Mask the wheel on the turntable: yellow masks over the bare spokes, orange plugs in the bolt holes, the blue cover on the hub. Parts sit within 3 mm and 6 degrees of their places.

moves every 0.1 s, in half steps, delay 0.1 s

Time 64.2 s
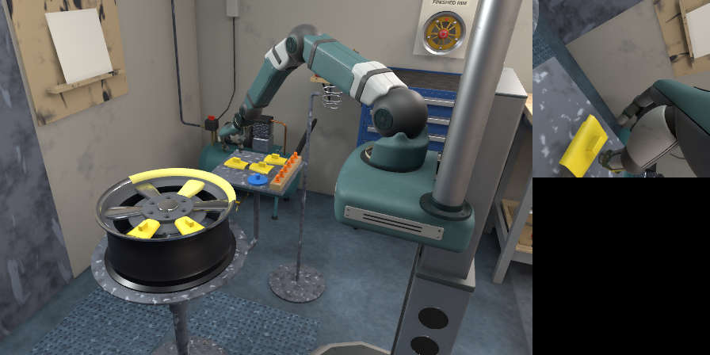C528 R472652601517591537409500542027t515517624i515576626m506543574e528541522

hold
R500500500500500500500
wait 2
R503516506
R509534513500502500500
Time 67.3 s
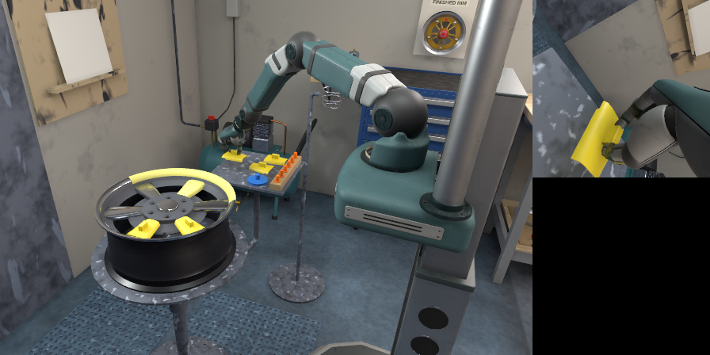C528 R468650598516591538408500540013t515526624i515565625m506543567e527540520

R429456401498484502500m500500497
R426468396498480500500
R424480394498480500500
R424486394498480500500m500501498
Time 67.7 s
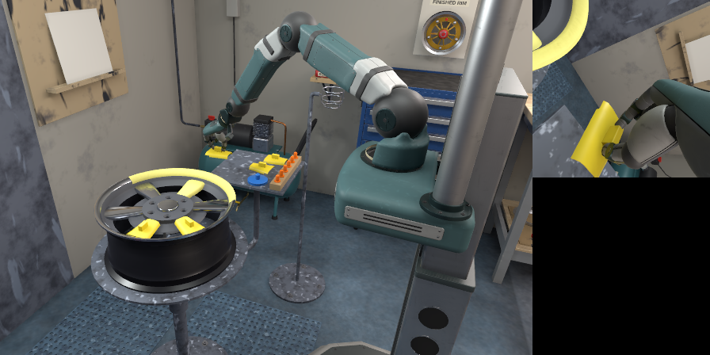C528 R455643580511592539404500529013t515526624i515565625m506543565e521530510

R422492392500480500500
R422496390500478500500
R420500390498480502500
R420504390498480502500
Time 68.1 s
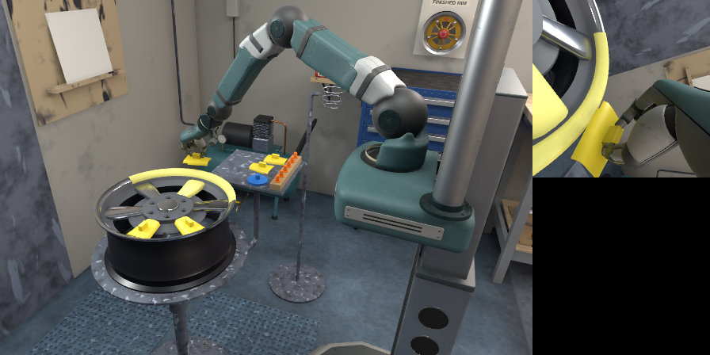C528 R439642558505592540401499514013t515526624i515565625m506544563e514529500

R422508392498480500500
R422510392500478500500
R424512392500480502500
R424516390498480502500
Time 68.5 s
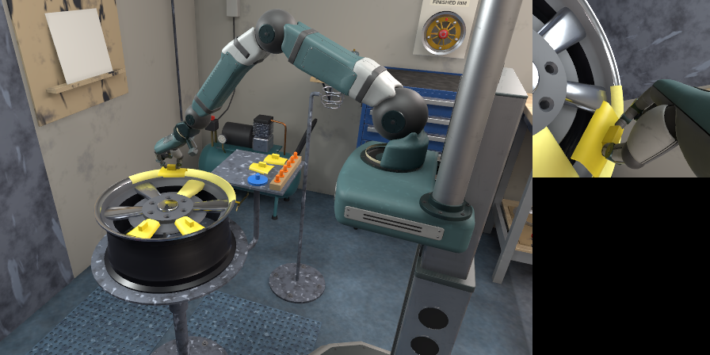C528 R422644535499592539400499498013t515526624i515565625m506544563e506532490

R424520392498480500500
R428522397500482500500
R436522410500484502500
R448522425500488502500
